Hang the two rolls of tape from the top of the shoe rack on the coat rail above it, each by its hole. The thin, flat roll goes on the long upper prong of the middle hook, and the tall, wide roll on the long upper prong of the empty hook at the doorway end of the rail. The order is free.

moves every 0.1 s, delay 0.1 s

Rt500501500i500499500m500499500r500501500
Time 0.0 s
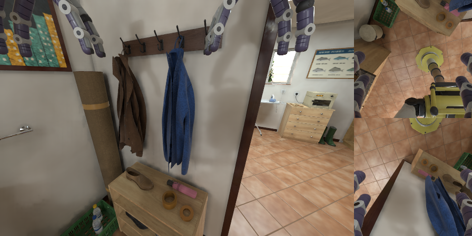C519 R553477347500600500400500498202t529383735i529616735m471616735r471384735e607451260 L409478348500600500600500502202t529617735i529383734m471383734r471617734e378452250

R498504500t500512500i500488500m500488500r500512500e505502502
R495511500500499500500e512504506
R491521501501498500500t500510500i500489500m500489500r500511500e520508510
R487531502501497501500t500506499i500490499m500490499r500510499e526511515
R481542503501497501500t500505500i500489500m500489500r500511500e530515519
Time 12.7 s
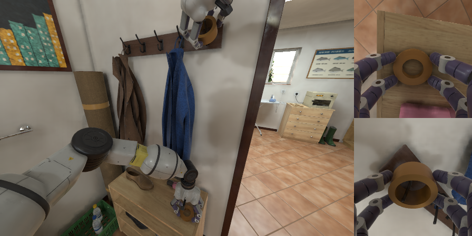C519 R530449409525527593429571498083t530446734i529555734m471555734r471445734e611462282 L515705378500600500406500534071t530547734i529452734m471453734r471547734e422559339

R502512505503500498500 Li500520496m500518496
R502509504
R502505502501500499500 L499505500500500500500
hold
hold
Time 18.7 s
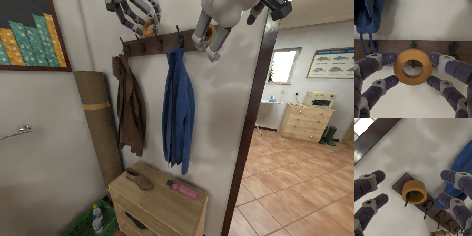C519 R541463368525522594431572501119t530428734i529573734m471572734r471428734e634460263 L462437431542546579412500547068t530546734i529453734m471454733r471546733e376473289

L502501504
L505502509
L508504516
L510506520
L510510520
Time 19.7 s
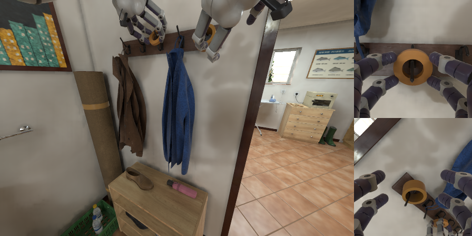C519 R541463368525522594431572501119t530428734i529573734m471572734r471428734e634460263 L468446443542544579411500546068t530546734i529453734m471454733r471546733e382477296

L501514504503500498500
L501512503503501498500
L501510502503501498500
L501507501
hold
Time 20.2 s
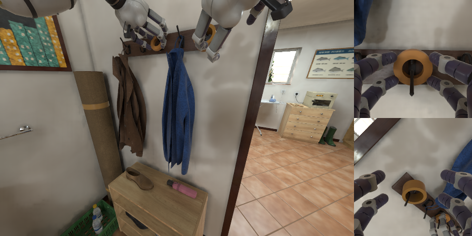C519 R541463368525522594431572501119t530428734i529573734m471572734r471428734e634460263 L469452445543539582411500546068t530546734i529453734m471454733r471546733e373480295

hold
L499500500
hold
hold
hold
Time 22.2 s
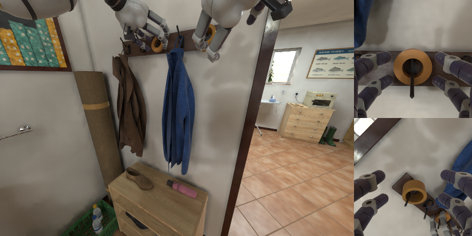C519 R541463368525522594431572501119t530428734i529573734m471572734r471428734e634460263 L469452445543539582412500547097t530561735i529439735m471440735r471561734e372481295

L489494481e484494486
L486493474e479493481
L483493467
L480494461
L476495457
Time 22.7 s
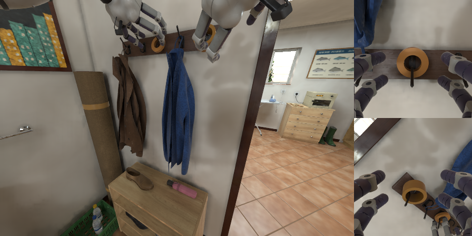C519 R541463368525522594431572501119t530428734i529573734m471572734r471428734e634460263 L464450436543538582411500546120t530573735i529428735m471428735r471572734e362478287

L476496457
L478498459
L482500467
L488500477
L493501488
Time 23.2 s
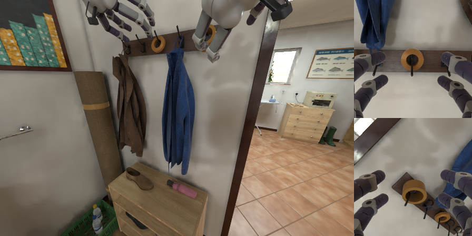C519 R541463368525522594431572501119t530428734i529573734m471572734r471428734e634460263 L452448413542537583411500546120t530573735i529428735m471428735r471572734e344479273

L498500496
L500500499
L501500500
hold
hold
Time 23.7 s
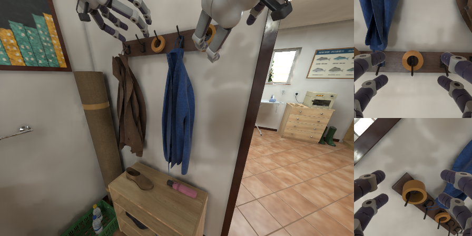C519 R541463368525522594431572501119t530428734i529573734m471572734r471428734e634460263 L450448409543538582412500547120t530573735i529428735m471428735r471572734e342479271

hold
hold
hold
hold
hold
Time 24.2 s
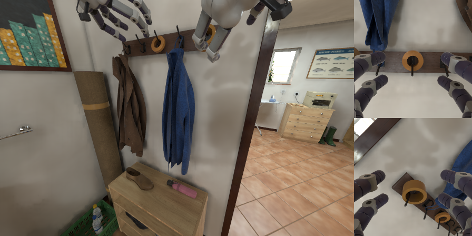C519 R541463368525522594431572501119t530428734i529573734m471572734r471428734e634460263 L450448409543539582412500547120t530573735i529428735m471428735r471572734e343479272

hold
hold
hold
hold
hold
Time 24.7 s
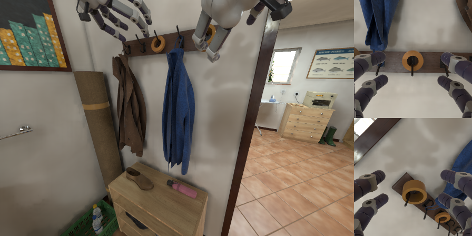C519 R541463368525522594431572501119t530428734i529573734m471572734r471428734e634460263 L450448409543539582412500547120t530573735i529428735m471428735r471572734e343479272

done
